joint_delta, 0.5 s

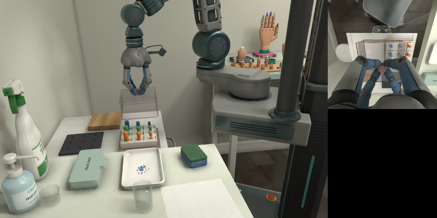R joints 15 -58 1 124 1 54 -32, 440 154 173, 1 0 -100, 28 96 0, 16, tips 0 -17 156, 17 0 157, 0 19 157, -19 0 157. Torso joints 498. Base. Camera -20 951 485, 38 -84 -40, -92 -39 -4

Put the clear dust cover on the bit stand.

R409483532479494492608486t500521487i465500475m500465476r533500477
